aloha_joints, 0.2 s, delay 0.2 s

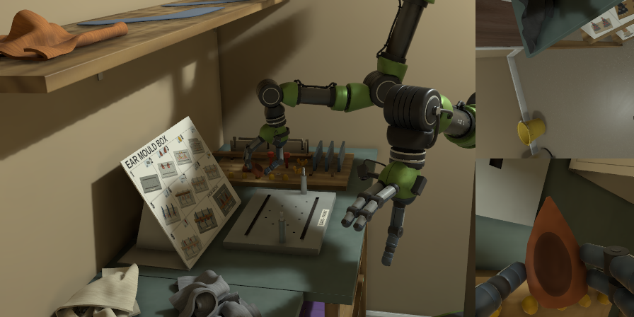R joints 14 12 87 -2 -110 -2, 566 -346 82, 45 -12 -88, 87 -17 47, 43, tips 0 -31 145, 12 28 146, -12 32 146. L joints 25 29 82 0 -105 0, 683 497 234, 66 30 -69, -63 -29 -72, 126, tips 0 75 145, 12 -74 147, -12 -74 147. Torso joints 718. Base. Camera 1176 1286 690, -30 -90 -31, -94 33 -5
[0.431, 0.507, 1.438, 0.001, -1.833, 0.004, 1.00, 0.000, 0.075, 0.145, 0.012, -0.074, 0.147, -0.012, -0.074, 0.147, 0.242, 0.206, 1.512, -0.038, -1.928, -0.040, 0.34, 0.000, -0.031, 0.145, 0.012, 0.028, 0.146, -0.012, 0.032, 0.146, 0.718, 0.000, 0.000, 0.000]

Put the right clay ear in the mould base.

[0.431, 0.507, 1.438, 0.001, -1.833, 0.003, 1.00, 0.000, 0.075, 0.145, 0.012, -0.074, 0.147, -0.012, -0.074, 0.147, 0.250, 0.159, 1.563, 0.327, -1.885, 0.446, 0.22, 0.000, -0.011, 0.140, 0.012, 0.012, 0.142, -0.012, 0.017, 0.143, 0.718, 0.000, 0.000, 0.001]
